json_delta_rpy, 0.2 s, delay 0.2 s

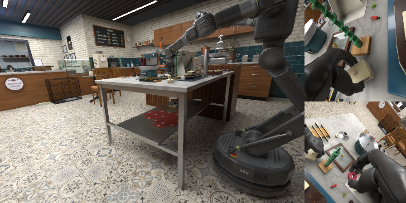R 547 36 1113, 0 0 -100, 95 31 0, 17, tips 15 27 125, 24 58 126, 6 61 125, -10 43 56, -22 42 51. L 596 230 837, 0 1 -100, -57 82 1, 43, tips 15 -16 124, 23 -74 125, 7 -74 125, -10 -40 60, -21 -39 54. Base. Camera -9 1212 934, 63 -73 -27, -77 -64 -4

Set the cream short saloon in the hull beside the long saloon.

{"right": {"grip": 0.02}, "left": {"position": {"x": -26.7, "y": -13.0, "z": 26.3}, "rotation": {"roll": 0.1, "pitch": -0.1, "yaw": 7.9}, "grip": 0.29}}
